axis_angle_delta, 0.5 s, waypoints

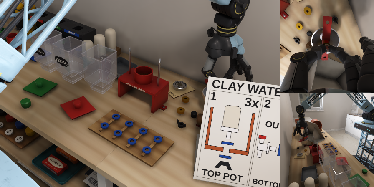R 872 -118 153, 6 -5 -100, 82 -56 8, 2, tips 0 -15 175, 30 95 176, 0 11 178, -30 95 176. Camera 22 -457 728, 62 51 -59, 64 -76 2

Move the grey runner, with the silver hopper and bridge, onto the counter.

position: -0.1 -0.1 -0.7; gripper: 0.0; thumb: 0.0 2.5 -1.3; index: 0.0 0.0 0.0; middle: 0.0 -4.0 -2.5; ring: 0.0 -0.1 -0.1
